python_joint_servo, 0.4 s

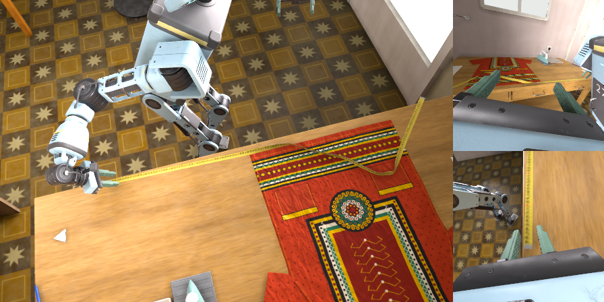R joints -50 10 85 84 -69 106 -117, -146 -570 30, 52 37 -77, 58 -81 1, 34. L joints 62 54 -25 128 121 -45 136, 416 110 289, 13 -99 -7, -99 -12 -12, 110. Torso joints 419. Camera 463 -1029 1319, -15 45 -88, 98 21 -6
right.servo_j([-0.873, 0.175, 1.485, 1.463, -1.208, 1.843, -2.044])
right.gripper.move(0.034)
left.servo_j([1.089, 0.940, -0.431, 2.232, 2.110, -0.777, 2.372])
left.gripper.move(0.110)
torso.move(0.419)

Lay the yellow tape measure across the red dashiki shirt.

right.servo_j([-0.859, 0.177, 1.469, 1.451, -1.224, 1.832, -2.058])
